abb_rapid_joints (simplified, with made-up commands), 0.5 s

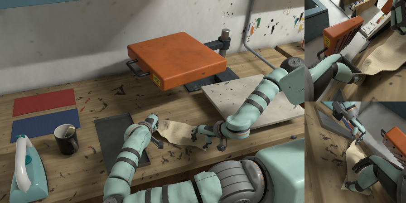R joints 113 20 -98 112 -164 80 -95, 418 139 18, 16 10 -98, 85 49 19, 36, tips 13 15 104, 18 63 105, 3 64 106. L joints 21 74 -14 114 85 -29 2, 538 282 38, 41 -29 -87, -71 50 -50, 0, tips 12 -29 105, 18 -41 105, 3 -42 105. Torso joints 185. Camera -271 556 832, 75 -24 -61, -32 -95 -1
T_ROB_R: MoveAbsJ [113.3,19.7,-98.1,112.4,-163.9,80.1,-95.4], v10, fine, tool0;
T_ROB_R: g_MoveTo 36.3;
T_ROB_R: Set_thumb [12.6,14.9,104.3];
T_ROB_R: Set_index [17.9,63.5,105.5];
T_ROB_R: Set_middle [3.3,64.0,105.8];
T_ROB_L: MoveAbsJ [20.6,74.0,-14.3,114.0,84.7,-28.6,2.4], v10, fine, tool0;
T_ROB_L: g_MoveTo 0.0;
T_ROB_L: Set_thumb [11.9,-29.3,105.5];
T_ROB_L: Set_index [17.9,-40.8,105.0];
T_ROB_L: Set_middle [2.9,-41.9,105.0];
Set_torso [184.5];

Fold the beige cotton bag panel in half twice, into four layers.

T_ROB_R: MoveAbsJ [115.4,20.8,-96.6,112.6,-160.7,79.6,-97.4], v40, fine, tool0;
T_ROB_R: g_MoveTo 37.6;
T_ROB_R: Set_thumb [12.6,14.0,105.6];
T_ROB_R: Set_index [17.8,63.6,105.4];
T_ROB_R: Set_middle [3.3,64.0,105.7];
T_ROB_L: MoveAbsJ [19.1,72.7,-15.2,112.9,85.0,-26.6,-1.3], v40, fine, tool0;
T_ROB_L: Set_thumb [13.5,-46.2,99.9];
T_ROB_L: Set_index [16.8,-32.9,101.4];
T_ROB_L: Set_middle [3.4,-38.1,103.1];
